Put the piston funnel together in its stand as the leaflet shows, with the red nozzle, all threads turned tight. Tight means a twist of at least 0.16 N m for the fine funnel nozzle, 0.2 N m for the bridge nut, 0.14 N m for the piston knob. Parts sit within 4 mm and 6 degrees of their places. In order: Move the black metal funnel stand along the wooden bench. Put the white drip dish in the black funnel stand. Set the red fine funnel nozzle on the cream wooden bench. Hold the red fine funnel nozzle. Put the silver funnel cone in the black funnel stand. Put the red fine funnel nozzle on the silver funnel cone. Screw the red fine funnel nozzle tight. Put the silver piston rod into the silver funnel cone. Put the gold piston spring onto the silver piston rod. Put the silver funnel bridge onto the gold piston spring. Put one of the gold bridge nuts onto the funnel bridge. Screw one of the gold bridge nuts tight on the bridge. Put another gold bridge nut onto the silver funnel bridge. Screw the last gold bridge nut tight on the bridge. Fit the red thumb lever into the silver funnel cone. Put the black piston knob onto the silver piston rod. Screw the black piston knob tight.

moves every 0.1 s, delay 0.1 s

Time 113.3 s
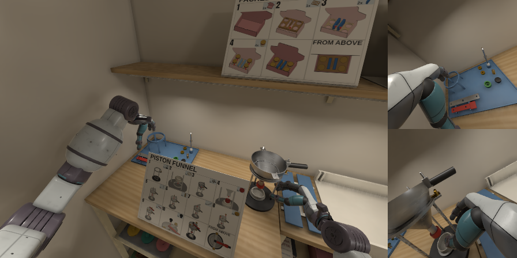C532 R593653359435547560568500573046t521525653i530591655m506591654e590662199 L437618417493600501486500401119t522530642i530354643m505354644e386618303

R484501511
R485501510
R486500508
R487499507
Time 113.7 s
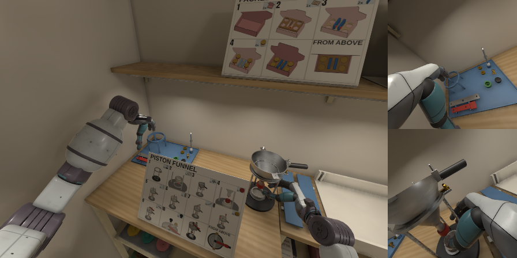C532 R587654364435547560568500573046t521525653i530591655m506591654e586664203 L437618417493600501486500401119t522530642i530354643m505354644e386618303

R488500507
R491500506
R494500504
R497500502
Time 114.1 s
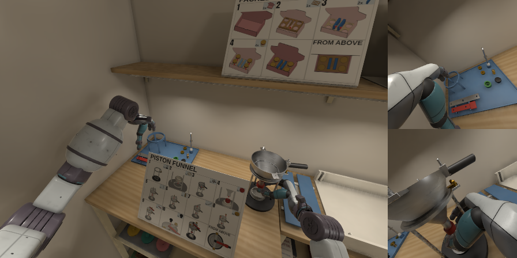C532 R582654366435547560568500573046t521525653i530591655m506591654e582666206 L437618417493600501486500401119t522530642i530354643m505354644e386618303

hold
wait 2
Rt500503500i500496500m500497500
Rt500505500i500495500m500495500
Ri500495500m500495500
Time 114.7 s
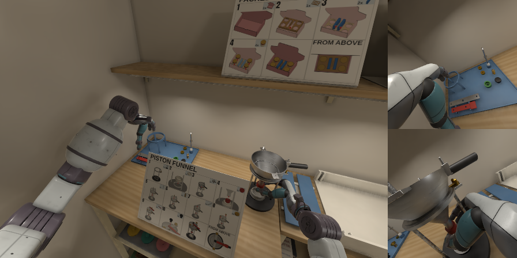C532 R581654367435547560568500573045t521525653i530590655m506591654e581666207 L437618417493600501486500401119t522530642i530354643m505354644e386618303

Rt500504500i500495500m500495500
Rt500504500i500495500m500495500
Ri500495500m500495500
Rt500504500i501500500m500495500
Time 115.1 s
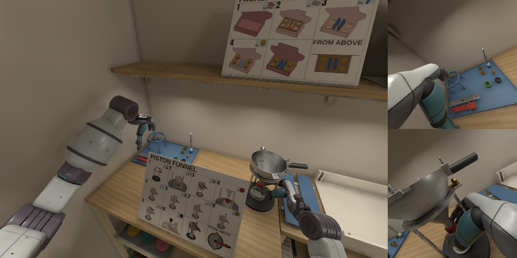C532 R581654367435547560568500573033t522531653i530584655m506584654e581666207 L437618417493600501486500401119t522530642i530354643m505354644e386618303

Rt500499500m500495500
Rm500495500
Rm500495500
Ri499499500m500495500
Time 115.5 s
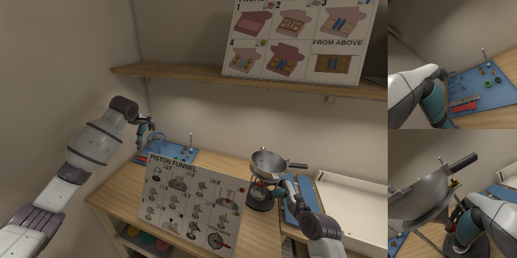C532 R581654367435547560568500573030t522531653i530585655m506578655e581666207 L437618417493600501486500401119t522530642i530354643m505354644e386618303

Rm500494500
Rm500497500
Rt500506499i500497499m500499499
Rt500510498i500494498m500498498
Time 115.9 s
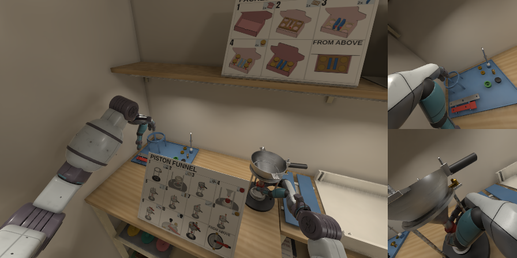C532 R581654367435547560568500573029t522530653i530584655m506575656e581666207 L437618417493600501486500401119t522530642i530354643m505354644e386618303

Rt501512498i500493499m500497498
Ri500495499
Ri500494499m500496498
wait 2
R501500501500496500500
R501499502500488500500
R503499503500480500500t501511498
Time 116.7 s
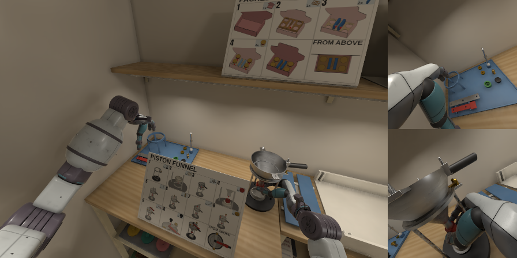C532 R581654367434547559567500574026t522532653i530582655m505574654e583665207 L437618417493600501486500401119t522530642i530354643m505354644e387618303

R504500504500475500500t501512497i500492498e574470515
R504501505500473500500t501513497m501496499e566468523
R503500505500472500500t501514497i500491498e551471531
R503499505499473500500
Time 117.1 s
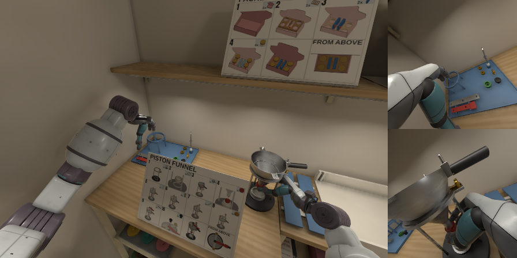C532 R581654367419547536540500592025t522533653i530582655m506574654e609655212 L437618417493600501486500401119t522530642i530354643m505354644e386618303

R502499504499476501500
R502499503500483501500
hold
Rt501511497i499492497
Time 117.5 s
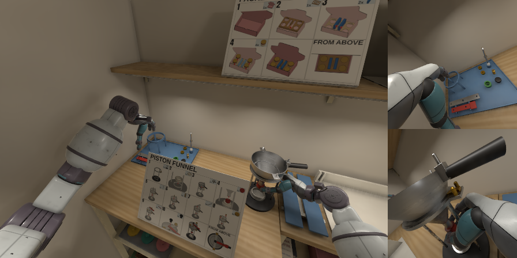C532 R582654368412547508509500600025t522533653i530582655m506575655e620647225 L437618417493600501486500401119t522530642i530354643m505354644e386618303

Rt500509498i499493498m500497499
hold
R500499500500499500500
Rt501507499i500495499m500498499
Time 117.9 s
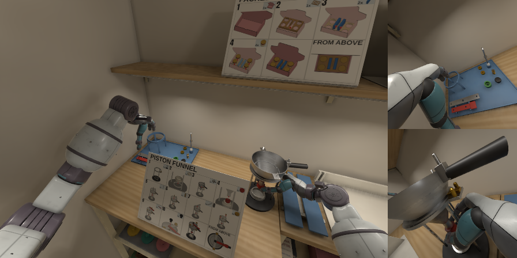C532 R582653368412547506507500600025t521533653i529582655m506575655e620647226 L437618417493600501486500401119t522530642i530354643m505354644e386618303

Rt500502500i500498500m500499500
Rt501500500i500501500m500501500
Rt500499500
Ri500501500m500501500
Rt500499500m500501500
Rt500497500i500503500m500504500
Rt500495500i500505500m501509500
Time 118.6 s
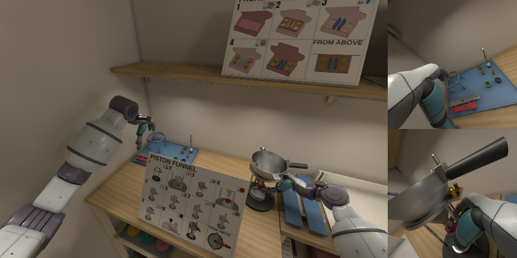C532 R582653368412547506506500600029t521531653i529585655m506576655e620647227 L437618417493600501486500401119t522530642i530354643m505354644e386618303

Rt500496500m501513499
Rt500499500i500502500m500511499
Rt500501500i500499500m500504500
hold
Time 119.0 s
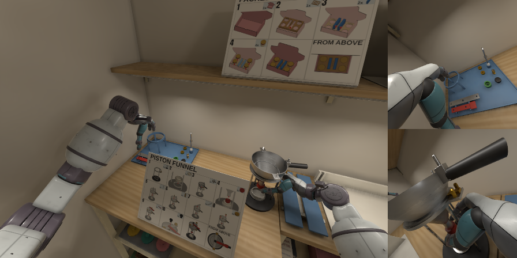C532 R582653368412547506506500600041t521527653i530589655m506588654e620647227 L437618417493600501486500401119t522530642i530354643m505354644e386618303

R500500500500502500500m500498500
R499500499500509500500
R499500497500517500500
R498500494500524500500
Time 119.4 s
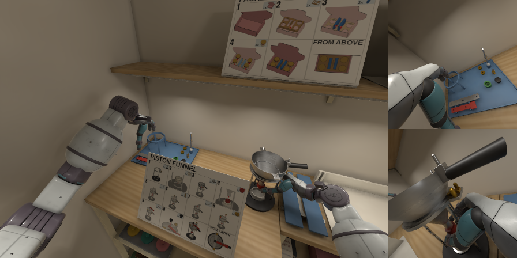C532 R582653368412547510511500599039t521528653i529588655m506588654e619648224 L437618417493600501486500401119t522530642i530354643m505354644e386618303

R497499494500528499500e472519461
R495499494501529499500e453528466
R495498496501529500500e433535475
R495500496501527500500e422534483
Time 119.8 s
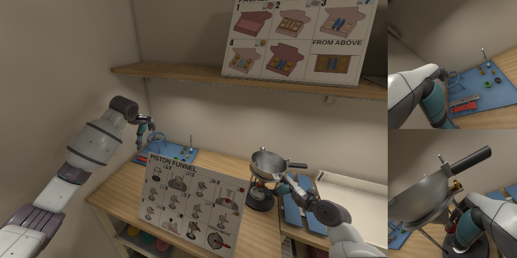C532 R581653368422547540546500589039t521528653i529588655m506588654e609655211 L437618417493600501486500401119t522530642i530354643m505354644e386618304

R496499498501523500500
R498499498500515500500
hold
hold
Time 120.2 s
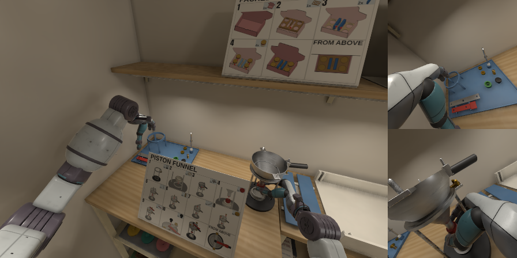C532 R581653367437547562571500571039t521528653i529588655m506588654e582666206 L437618417493600501486500401119t522530642i530354643m505354644e387618303

hold
Rt500502500i500497500m500499500
Rt500505500i500494500m500496500
Rt500505500i500493500
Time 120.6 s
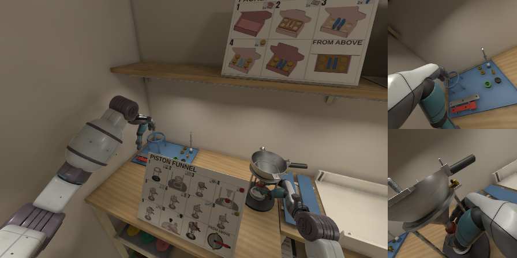C532 R581653367438547563572501570039t521528653i529587655m506588654e580666206 L437618417493600501486500401119t522530642i530354643m505354644e386618303

Rt500505500i500493500m500495500
Rt500499499i500498499m500495500
hold
Rm500495500
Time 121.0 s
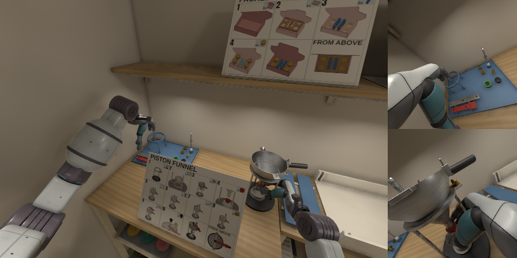C532 R581653367438547563572500570031t521531654i530582655m506582654e580666206 L437618417493600501486500401119t522530642i530354643m505354644e386618303

Ri500499500m500495500
Rt501503500i500498500m500500499
Rt501509499i500495499m500500499
Rt501511499i500494499m500499499
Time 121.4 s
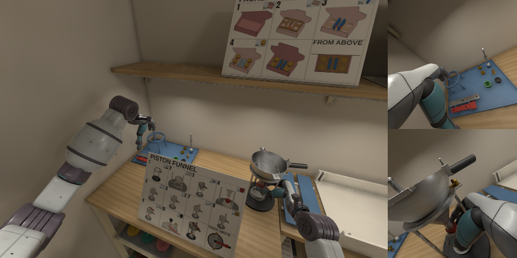C532 R581653367438547563572500570030t521531653i530581655m506580654e580666206 L437618417493600501486500401119t522530642i530354643m505354644e386618303

Rt501509498i500494498
Rt501509498i500493498m500496499
R501500501500493500500i500492498
R503501502500484500500
R505501503500477500500t500510498e566476510
R505501504500473500500t500512498i500490498m500496499e562474519
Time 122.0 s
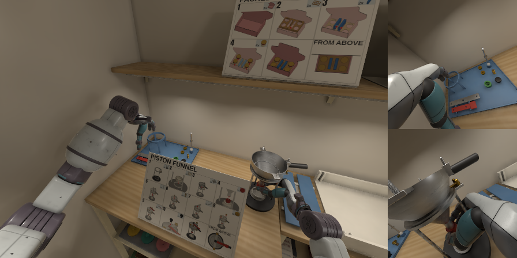C532 R581653367432547557564500577028t522532653i530581655m506579654e592663206 L437618417493600501486500401119t522530642i530354643m505354644e387618303

R504500505500470500500t500514497e558471527
R504500505500470500500e551471534
R504500505500472500500i499489497
R503500504500476500500
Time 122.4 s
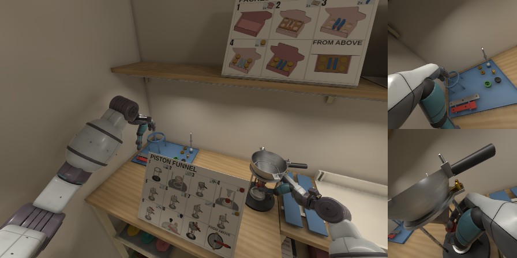C532 R581653368416547526530500595026t522532653i530581655m506578654e614652216 L437618417493600501486500401119t522530642i530354643m505354644e386618303

R503499502500484500500
hold
hold
hold
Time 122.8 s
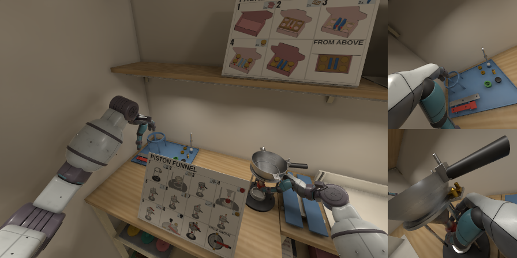C532 R581653368412547506507500600026t522532653i530581655m506577654e620647226 L437618417493600501486500401119t522530642i530354643m505354644e386618303

Rt499511497i500490497
R502500500t500504499i500496499m500499499
Rt500499500i500499500m500500499
Ri500501500m500501500
Rt500499500m500501500
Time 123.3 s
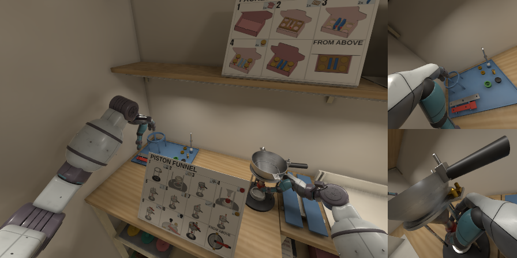C532 R581653368412547506507500600028t522532653i530582655m505578654e620647227 L437618417493600501486500401119t522530642i530354643m505354644e387618303

Rt500499500i500501500m500501500
Rt500498500i500502500m500502500
Rt500495500i499505499m500507500
Rt500497500m500508500
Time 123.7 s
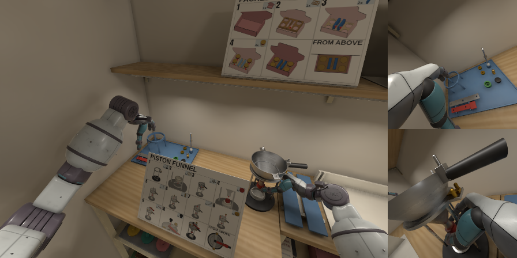C532 R582653368412547506507500600031t522530653i530584655m505580654e620647227 L437618417493600501486500401119t522530642i530354643m505354644e386618303

Rt500499500i500502499
hold
R499500499500507500500i500499500
R499500497500515500500
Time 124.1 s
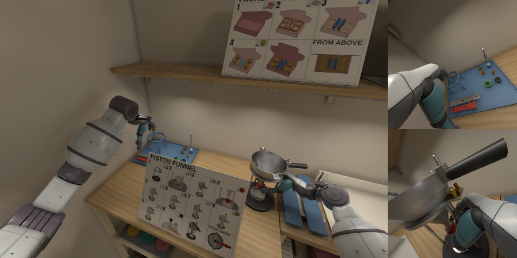C532 R582653368412547506507500600039t522528653i530588654m505588654e620647227 L437618417493600501486500401119t522530642i530354643m505354644e386618303

R498500494500523500500
R497499494500527500500e474519461
R496499494501529500500e456527464
R495499495501530500500e436533472
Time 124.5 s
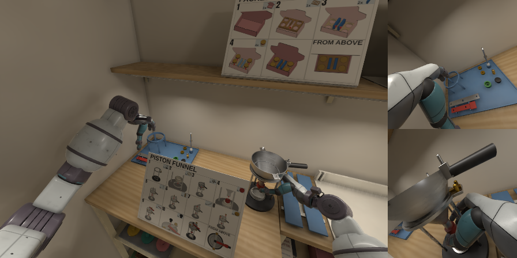C532 R582653367417548530534501594039t522528653i529587654m505588654e614652214 L437618417493600501486500401119t522530642i530354643m505354644e386618303

R495499496501528500500e424533481
R495500497501524500500e420530491
R497501498500516500500e440519497
R499501500500508500500
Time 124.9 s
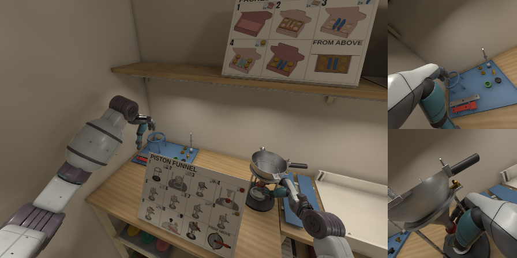C532 R581653367434547559566500575039t522528653i529587654m505588654e587664206 L437618417493600501486500401119t522530642i530354643m505354644e386618303

hold
R501502500
hold
hold
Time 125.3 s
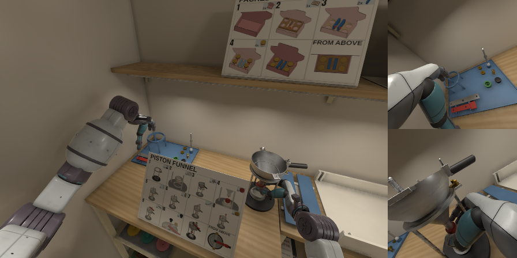C532 R581653367438547563572500570039t522528653i529587654m505588654e579666206 L437618417493600501486500401119t522530642i530354643m505354644e386618303

hold
R499499500
hold
hold
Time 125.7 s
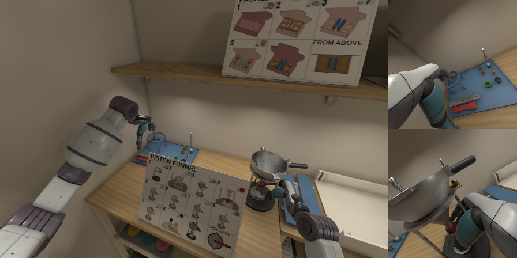C532 R581653367438547563572500570039t522528653i529587654m505588654e579666206 L437618417493600501486500401119t522530642i530354643m505354644e387618303

hold
Rt500502500i500499500m501498500
Rt500504500i500496500m501496500
Rm500496500
Rt499504500i500497500m500496500
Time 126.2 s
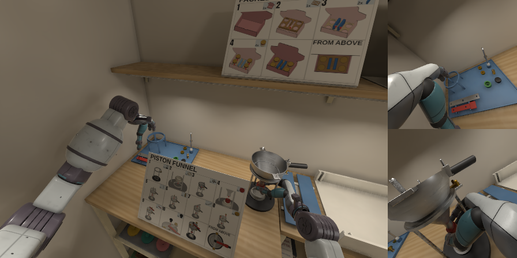C532 R581653367438547563572500570034t522530653i529585654m506585654e579666206 L437618417493600501486500401119t522530642i530354643m505354644e386618303

Rt499499500i500496500m500496500
Rm500496500
Ri500501500m500496500
Rt500503500i501500500m500501500
Rt501509498i500496499m500500499
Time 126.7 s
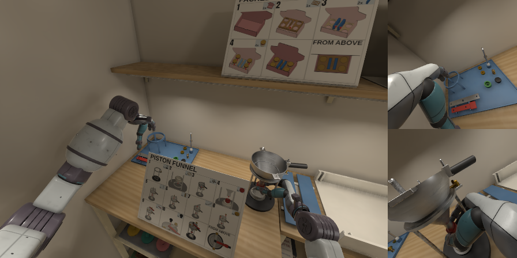C532 R581653367438547563572500570032t521529653i530583654m506580654e579666206 L437618417493600501486500401119t522530642i530354643m505354644e386618303

Rt501512498i500493499m500499499
Rt500508498i500495499
Rt500508499i500495499
Rt500509498i500494498m500497499
Rt501510498
R501501500500497500500t501511498i500493498m500497499e508499502
R502501502499486500500e526494508
R504502503499475500500t501512497i500492498m500496499e538490519
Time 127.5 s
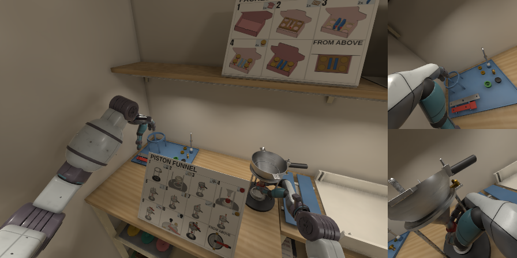C532 R581653367436547561569500572028t522533653i530582654m506581654e580666206 L437618417493600501486500401119t522530642i530354643m505354644e387618303

R505501505500468500500t500512497i499490498e537488533
R505501506500465500500t500513497e539484541
R504500506500465500500e544479544
R504499506500468500500e541477545
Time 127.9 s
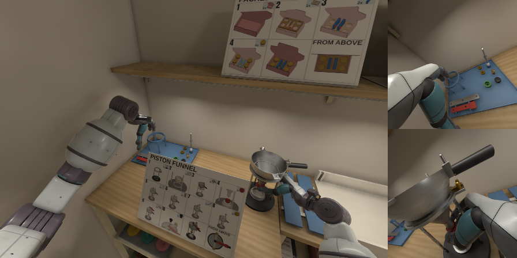C532 R581653368416547528531500595027t523533653i530582654m505580654e594662218 L437618417493600501486500401119t522530642i530354643m505354644e386618304

R503500503500478501500e526484532
hold
hold
hold
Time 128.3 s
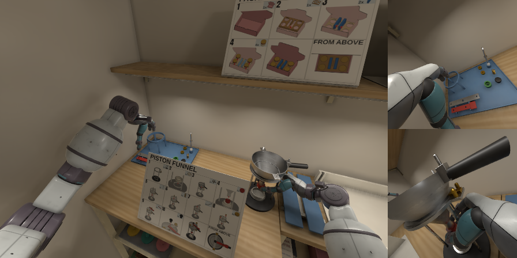C532 R581653367412547506507500600027t522533653i530582655m505580654e605655230 L437618417493600501486500401119t522530642i530354643m505354644e386618303

Rt499510498i500491498
Rt500504499i500496499m500498499
Rt500499500i500500499m500499500
Ri500501500m500501500
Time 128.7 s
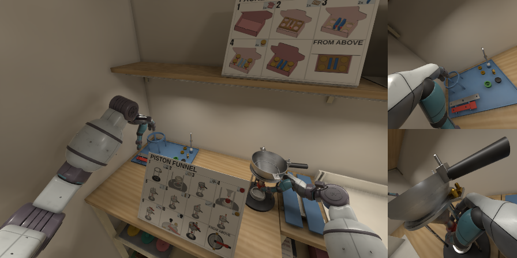C532 R581653368412547506507500600029t522533653i530583655m505580654e605655230 L437618417493600501486500401119t522530642i530354643m505354644e386618303

Rt500499500
Rt500499500i500501500m500501500
Rt500497500i500501500m500502500
Rt500496500i499503500m500504499
Rt500498500
R500500500
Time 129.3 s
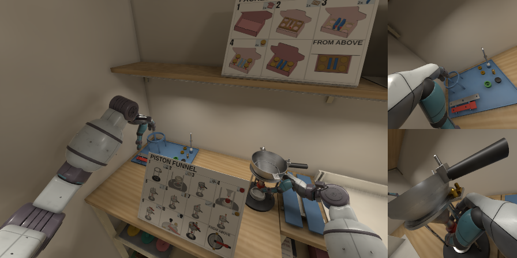C532 R582653367412547506507500600036t522529653i530587655m505584654e606655230 L437618417493600501486500401119t522530642i530354643m505354644e386618303

Rm500502501
R500500499500509500500i501500500m501502501
R499500496500521500500t499500500
R497500493500530500500
R496499493500534499500e464518454
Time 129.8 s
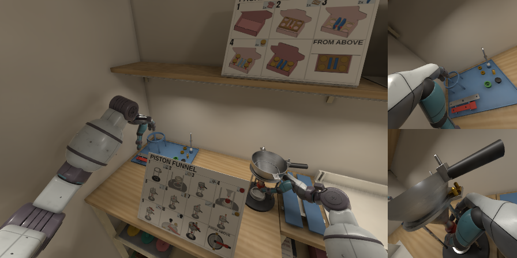C532 R582653367413547517520501598038t522529653i530588655m506587654e602658224 L437618417493600501486500401119t522530642i530354643m505354644e386618303

R495499494501534499500e450519462
R495499495501533500500e436520473
R495500497501527500500e440516483
R497499498501516500500e466508491
